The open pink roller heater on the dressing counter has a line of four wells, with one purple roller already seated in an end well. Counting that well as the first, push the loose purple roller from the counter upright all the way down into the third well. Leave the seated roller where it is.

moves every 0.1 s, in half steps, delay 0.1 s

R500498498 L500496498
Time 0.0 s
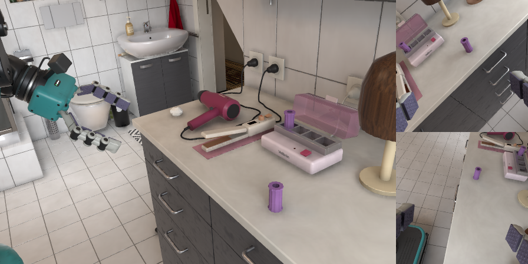C527 R573549309458563565586505551116e512464235 L460568397580558513499522403116e429461323

R500502498 L500502498
R498516496e502520502 L498516498e500518502
R498534496e502538500 L498534496e500536502
R498552496e504552502 L498550496e498552504
R500556498e506556502 L500556496e499556508
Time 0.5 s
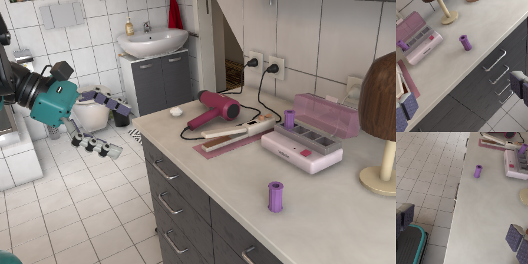C527 R573553309458563565586505551116e512467235 L460572397580558513499522402116e429464324

R500556498e506556504 L500556498e497556510
R500552498e504554502 L500552498e498554504
R500544498e500552500 L498542498e502550496
R500528496e496542498 L498528498e505540488
hold
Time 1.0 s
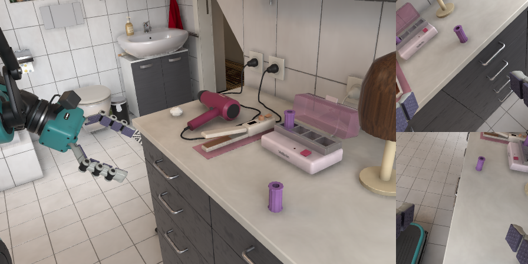C527 R573564309458563565586505551116e512479235 L460584397580558513499522402116e428476325

R498500496 L500500496
hold
hold
hold
hold
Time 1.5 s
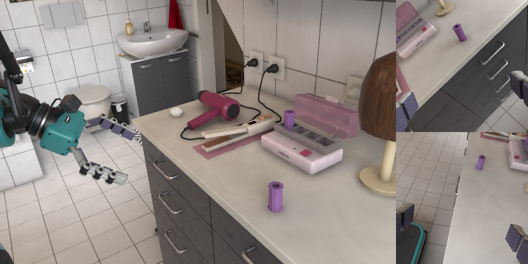C527 R573566309458563565586505551116e512481235 L460585397580558513499522402116e429478323

L526506498498494502460
L556514498494486504460
L590522497490480505460
L606526498487476507460
L614530497487472507500
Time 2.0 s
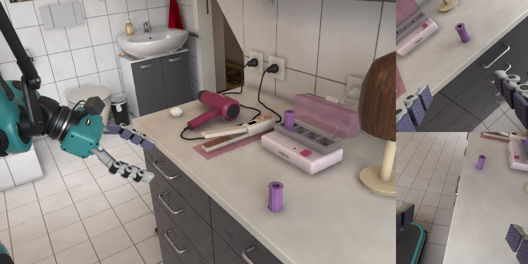C527 R573566309458563565586505551116e512481235 L471589397578561517507518402076e431478323

L614530497487472507500
L616528495487472507500
L616528497487472507500
L616528497487472507500
L616530497489472507500
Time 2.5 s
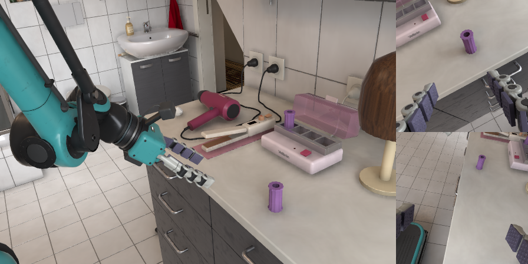C527 R573566309458563565586505551116e512481235 L494595398570567524524509403070e440478323

L616530497489472507500
L612528497489472507500
L598524496488476505500
L578518496490482505500
L546508496494488502500
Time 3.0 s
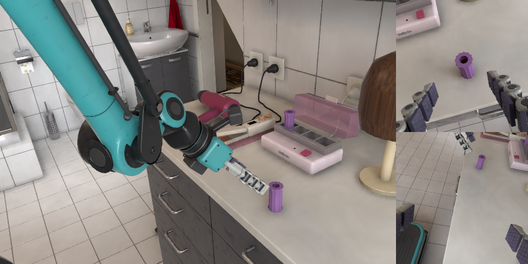C527 R573566309458563565586505551116e512481235 L521603397559574531545501411070e451481327

L520502498
hold
hold
hold
hold
hold
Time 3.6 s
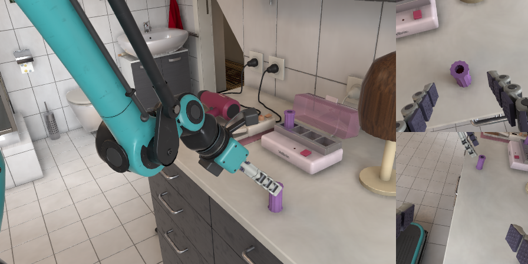C527 R573566309458563565586505551116e511481235 L525604397558575532549500413070e455482328

L498494498
hold
hold
L498496498
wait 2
L511514507
L525534514500502500500
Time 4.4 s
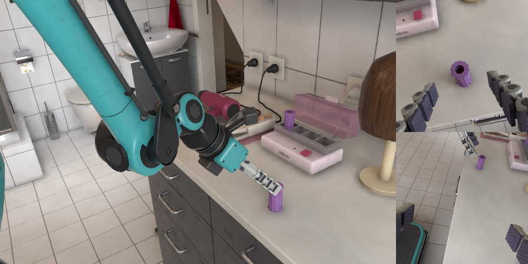C527 R573566309458563565586505551116e512481235 L525604397558575532549500413070e454481328

L538552523
L542558527
L536550523
L527538516
L515520507
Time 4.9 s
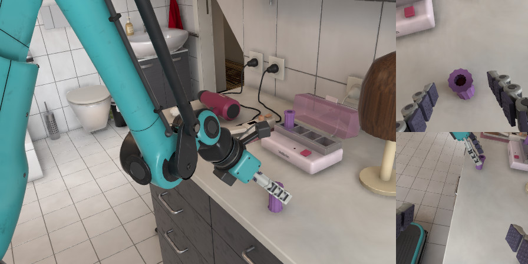C527 R573566309458563565586505551116e511481235 L532613402558575532548500412070e464489339

hold
L500498500
L498496500500500500460
L498496500500500500460
L500496498500500500460
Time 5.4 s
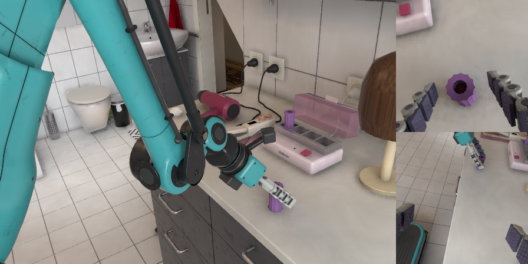C527 R573566309458563565586505551116e511481235 L535617403558575532548500412070e467492342

L500496498500500500460
L500496498500500500460
L498496498500500500490
L498496498500500500490
L498496498500500500490
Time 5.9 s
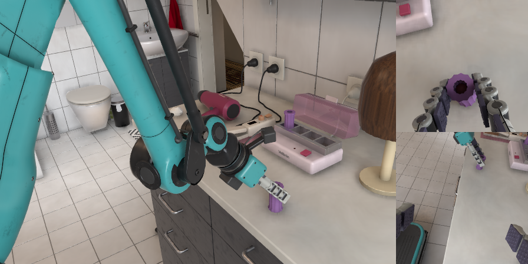C527 R573566309458563565586505551116e511481235 L535617403558575531548500412030e467491342

hold
hold
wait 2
L500474500
L500448502
L505416512
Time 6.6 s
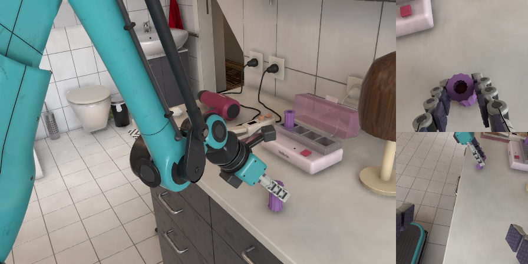C527 R573566309458563565586505551116e511481235 L535615404558576531548500412030e466491341

L512400525
L526404552502498498500
L540420577
L552448598502496498500
L557470608
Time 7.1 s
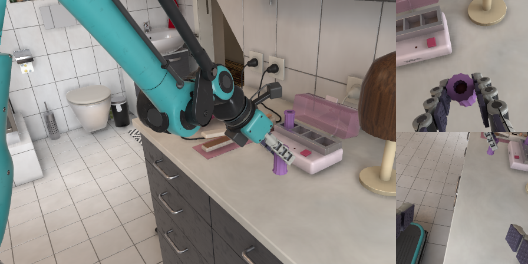C527 R573566309458563565586505551116e512481235 L540597414557576532548500412030e458484332

L559486612
L559492612502498498500
L557496610502496498500
L554498606
L547498591
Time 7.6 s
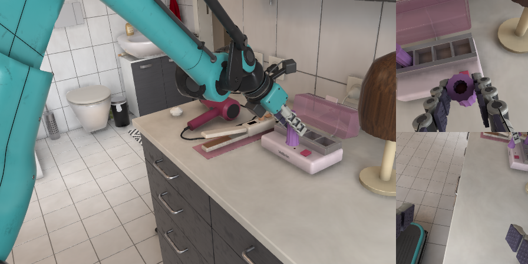C527 R573566309458563565586505551116e511481235 L553595438557576532550500413030e466492343

L536496571
L521496540
hold
L502496502
hold
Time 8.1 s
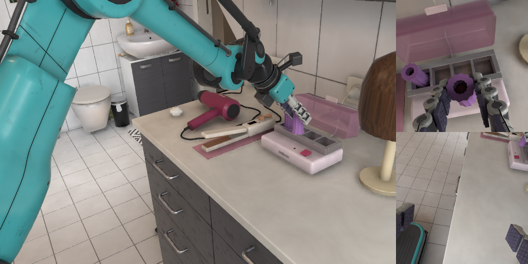C527 R573566309458563565586505551116e511481235 L559595450557575533551500414030e470500352

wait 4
L500494496
hold
hold
hold
L513496507
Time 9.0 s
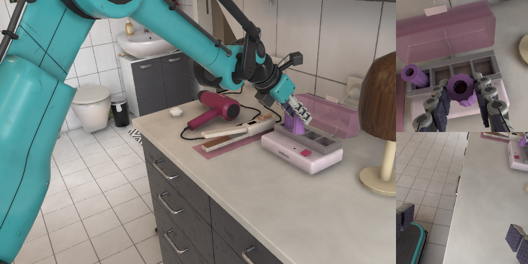C527 R573566309458563565586505551116e511481235 L559595450557575533551500414030e470500352

L529496518
L546496526
L553500530500500502500
L548512528
L538526523
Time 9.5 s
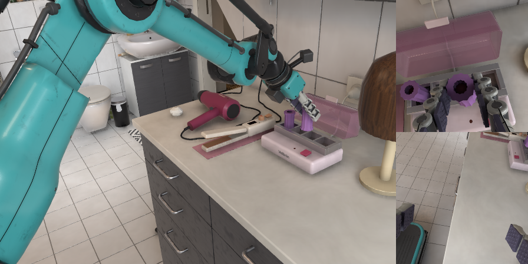C527 R573566309458563565586505551116e511481235 L568595455556576533550500414030e474505355

L523534512
L510536505
L502534500
L498534498
L498532498
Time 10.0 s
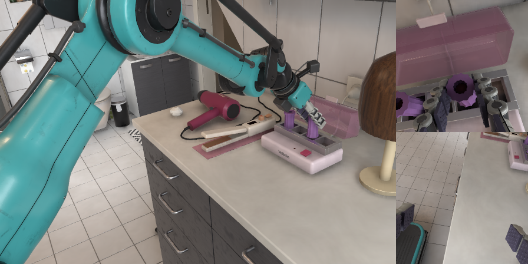C527 R573566309458563565586505551116e511481235 L572603458556576533551500414030e479513359

L498528498
L498516496
hold
hold
L500504498
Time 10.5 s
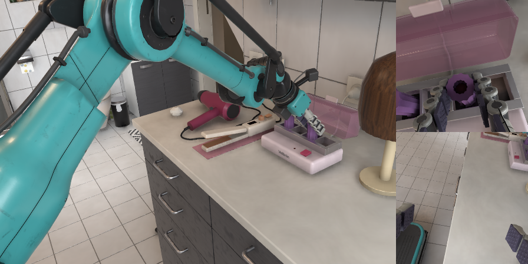C527 R573566309458563565586505551116e511481235 L572607458557575534551501414030e479515360

hold
L500504498498500500535
hold
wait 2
L498494496
hold
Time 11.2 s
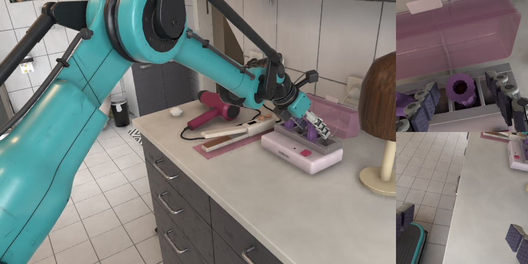C527 R573566309458563565586505551116e511481235 L572609458557575533551500414065e480516361

L496492496
L487482491
L475466484
L460442473
L447426466
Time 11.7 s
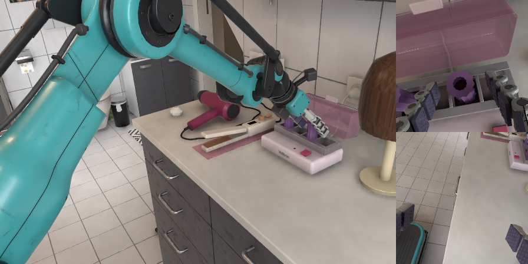C527 R573566309458563565586505551116e511481235 L571607458557575533551500414065e478513359

L439416463
L439416463
L445426468
L458442473
L475464484
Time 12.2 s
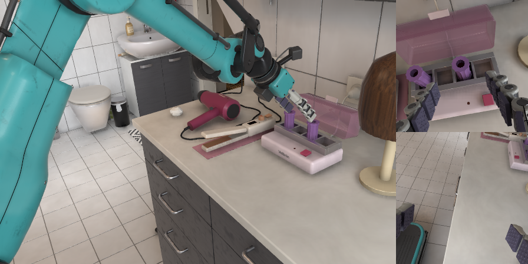C527 R573566309458563565586505551116e511481235 L558590450557575533551500414065e469498350

hold
hold
hold
hold
hold
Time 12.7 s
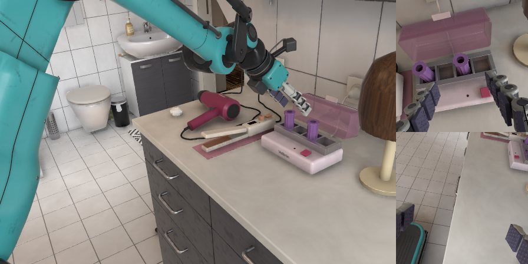C527 R573566309458563565586505551116e511481235 L555586448557575533551500414065e466494347

hold
hold
hold
hold
hold
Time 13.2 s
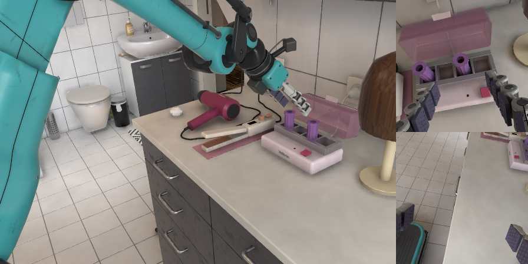C527 R573566309458563565586505551116e511481235 L555586448557575533551500414065e466494347

hold
hold
hold
hold
hold
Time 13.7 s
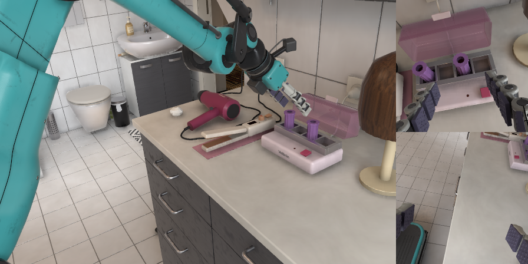C527 R573566309458563565586505551116e511481235 L555586448557575533551500414065e466494347

done
